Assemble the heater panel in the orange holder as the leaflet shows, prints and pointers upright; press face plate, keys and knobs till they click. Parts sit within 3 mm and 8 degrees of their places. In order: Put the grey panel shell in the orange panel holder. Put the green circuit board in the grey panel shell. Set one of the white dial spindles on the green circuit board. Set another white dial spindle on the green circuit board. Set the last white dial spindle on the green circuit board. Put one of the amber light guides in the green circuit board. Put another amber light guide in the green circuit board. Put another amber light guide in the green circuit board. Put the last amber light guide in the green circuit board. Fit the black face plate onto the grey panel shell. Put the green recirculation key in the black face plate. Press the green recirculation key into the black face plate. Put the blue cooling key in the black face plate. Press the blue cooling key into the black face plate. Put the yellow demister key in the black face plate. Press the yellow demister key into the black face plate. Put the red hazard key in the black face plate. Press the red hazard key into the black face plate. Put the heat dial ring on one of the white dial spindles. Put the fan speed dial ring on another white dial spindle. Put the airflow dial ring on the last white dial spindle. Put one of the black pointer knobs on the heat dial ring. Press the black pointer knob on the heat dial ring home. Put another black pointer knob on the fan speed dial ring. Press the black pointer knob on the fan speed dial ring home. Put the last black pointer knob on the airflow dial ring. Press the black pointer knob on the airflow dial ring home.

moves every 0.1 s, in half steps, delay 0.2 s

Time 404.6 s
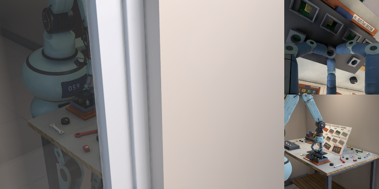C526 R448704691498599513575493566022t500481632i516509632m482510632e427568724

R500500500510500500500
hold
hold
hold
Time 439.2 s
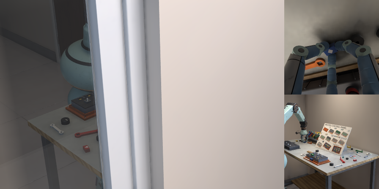C526 R598719752500600500599500485017t500485647i514508646m485510646e525610764

R476444495
R450432488500502502500
R419440479
R395458470500504502500
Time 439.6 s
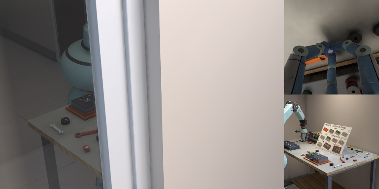C526 R596712751500600500599500485017t500485647i514508646m485510646e522604764

R383472468500504502500
R377482468500504502500
R377488468500506502500m508493496
R377490468500506504500
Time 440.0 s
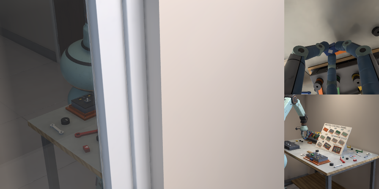C526 R575702745500600500598500482016t500485647i514508646m485510646e508586761

R379492468500504504500
R377494466500504502500
R377496466500504502500
R377496468500504504500
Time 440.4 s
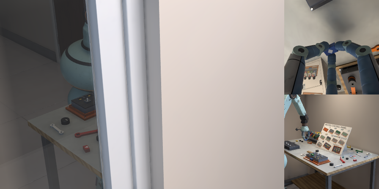C526 R548699738500600500598500479017t500485647i514508646m485509647e492574759

R379496468498506504500
R379498466
R379498468500504504500
R377496468500504504500
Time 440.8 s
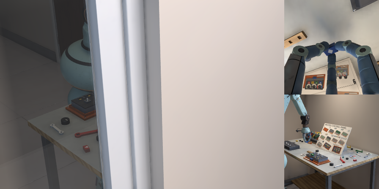C526 R522698730499600500597501475017t500485647i514508646m485509647e477566759

R377496466498506502500
R375496466498506504500i495497498m508492495
R375496466500504504500
R379498466500504504500
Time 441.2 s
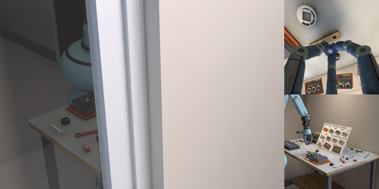C526 R495697723499600499596501472017t500485647i514508646m484509647e466562760

R379502466498504504500
R383508468498504504500
R405522475498504504500
R431534482
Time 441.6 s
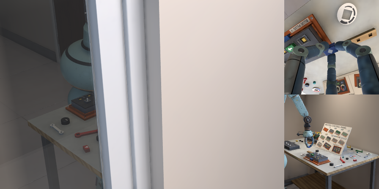C526 R468697715498600499595502469017t500485647i514508646m484509646e458560760

R462534489500502504500
R486528496
R498514498
R500504500
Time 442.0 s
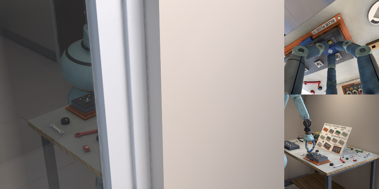C526 R453703711497600499594502467017t500485647i514508646m484509646e456563752

hold
hold
R502506496502496500500
R502512496502492500500
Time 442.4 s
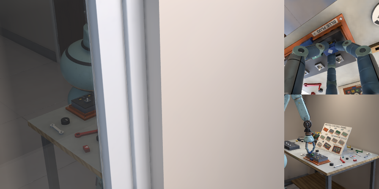C526 R453705711496600499594503466017t500485647i514508646m484509646e456564750

R502514496
R500514498
R500508500
Ri496497498m508494495
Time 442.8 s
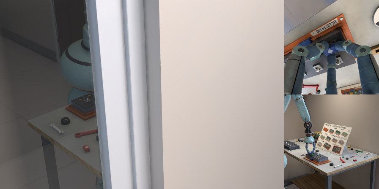C526 R453707710496600500595504470017t500485647i514508646m484509646e457565747

hold
hold
Rt500504498i498499499m504496498
Rt500499500i499500500m500500501
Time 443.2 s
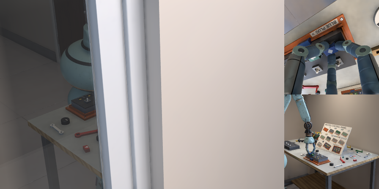C526 R453708711496600500595504470016t500485647i514508646m485509646e457565747

Rt500498500i502501500m498501500
Rt500496500i504502500m496502500
Rt500492500i506504500m494503500
Ri504503500
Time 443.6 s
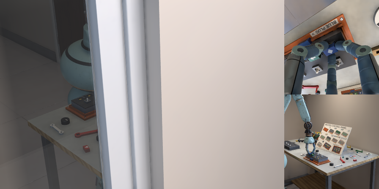C526 R453708711496600500595504470019t500484647i515508646m484510647e457565747

Rt500496500m499500501
Ri501500501m501499500
R500490500m501499500
R500472500
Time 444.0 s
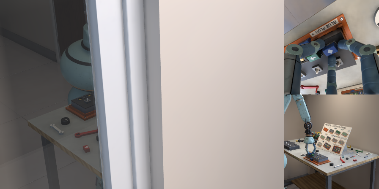C526 R453708710496600500595504470032t500476647i520512646m479513647e457565746

R498470508500500498500
R491484524502500494500
R491498526502500494500
R493508518
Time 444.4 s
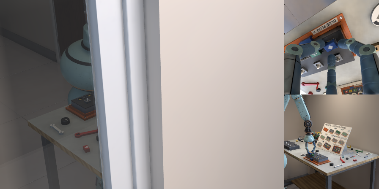C526 R453703711497600500595503470031t500476647i521511647m479512647e456563751

R496518512500500498500
R498526512
R498524512
hold
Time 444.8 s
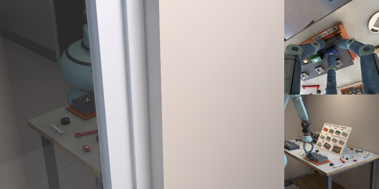C526 R452705715500600500595500470031t500476647i521511647m480512647e455563752

R500510506m500500503
R502496498
R502492496m501499503
R500494496
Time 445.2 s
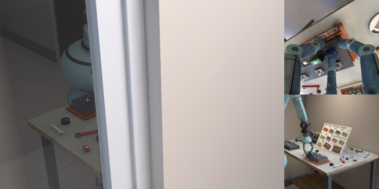C526 R451705716500600498595499470032t500476647i521511647m479512645e455563751

Rm501500500
Rm500500499
hold
R502492500t500498500i502501500m498501500
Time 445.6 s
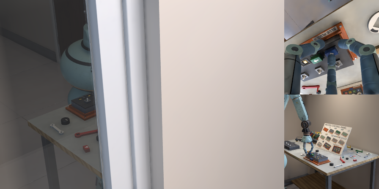C526 R452704715500600500595500470031t500476647i521511647m480512648e455563752

R504476500m498501500
R528470507500506500500
R569480518500514500500
R601490526500518500500
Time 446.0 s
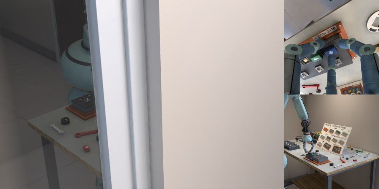C526 R452702715500600500595500470034t500475647i522512647m479512647e455561755

R615494530500522498500
R623496534502524498500
R623498536502524498500
R623500536500524498500
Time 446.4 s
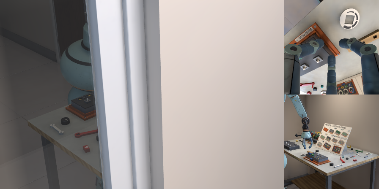C526 R471699720499600500591500457035t500474647i522512647m478513647e459560762

R621502536500522496500
R621502538502522496500
R621500540502524496500
R623500544502524498500
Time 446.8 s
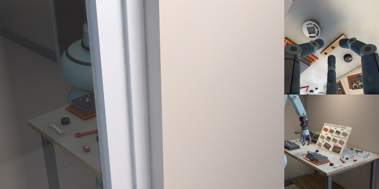C526 R497698729499600499582501442035t500474647i522512647m478513647e466561762

R620502546502524498500
R616502546500524496500
R616502548500524496500
R616504552502524498500
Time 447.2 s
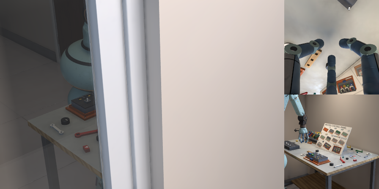C526 R523698738499600500570501429035t500474647i522512647m478513647e478565762

R614506552502524498500
R616506552502524498500
R614506550500522498500
R616508550500524498500
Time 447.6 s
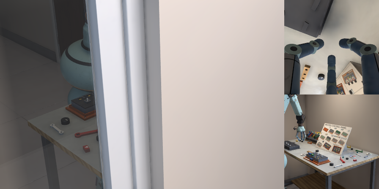C526 R548699750499600500556500417035t500474647i522512647m478513647e492572764

R616508550502524498500
R614510548502522498500
R616512548500522498500
R614512548500524498500
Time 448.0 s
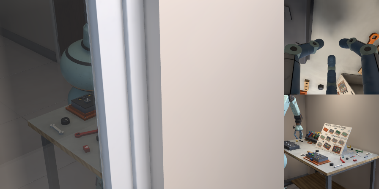C526 R573700761499600500540500408035t500474647i522512647m478513647e507582768

R612514546500524498500
R603516542500520496500
R587518535500516496500
R565516524500512498500
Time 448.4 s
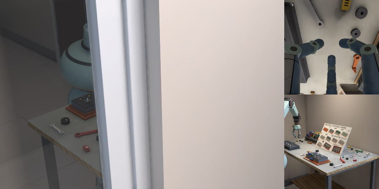C526 R598703772498600500523500403035t500474647i522512647m478513647e522599774

R540516513500508498500
R520512507500504498500
R508506502
hold
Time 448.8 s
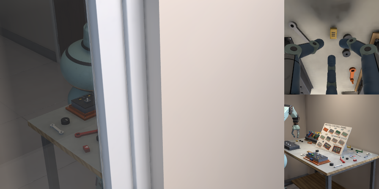C526 R613706778499600500514500401035t500474647i522512647m478513647e531615779

hold
R502514498
R502530498
R504542498
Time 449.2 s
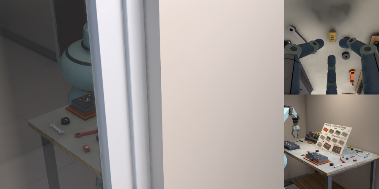C526 R614707779500600500513500401035t500474647i522512647m478513647e531617779

R504548498
R502540498
R500528498
R500514500
